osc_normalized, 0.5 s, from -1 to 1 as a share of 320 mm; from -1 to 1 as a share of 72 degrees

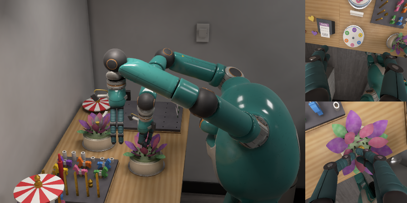R 427 -7 146, 6 -25 -97, -43 -88 20, 0, tips 0 -10 146, 12 7 147, -12 8 147. L 489 375 440, 0 1 -100, 0 -100 -1, 126, tips 0 75 145, 12 -74 147, -12 -74 147. Base. Camera 344 1600 1148, 2 -89 -45, -100 -2 -2

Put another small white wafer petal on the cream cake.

[0.001, -0.003, -0.022, 0.022, 0.023, 0.000, 1.00, 0.000, 0.000, 0.000, 0.000, 0.000, 0.000, 0.000, 0.000, 0.000, 0.000, 0.000, 0.000, 0.000, 0.000, 0.000, -1.00, 0.000, 0.000, 0.000, 0.000, 0.000, 0.000, 0.000, 0.000, 0.000, 0.000, 0.000, 0.000]
